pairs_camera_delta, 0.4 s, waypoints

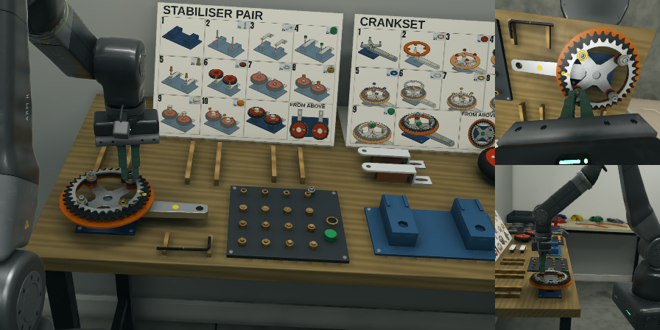R -219 12 1111, -6 82 57, -98 6 -18, 9. Base. Camera 737, 5 -82 -57

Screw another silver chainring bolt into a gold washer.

position x=+0 y=+0 z=+0 rotation rx=+0.1 ry=-0.8 rz=-0.5 grip=+10 | base forward=+0 left=+0 turn_left=+0.0
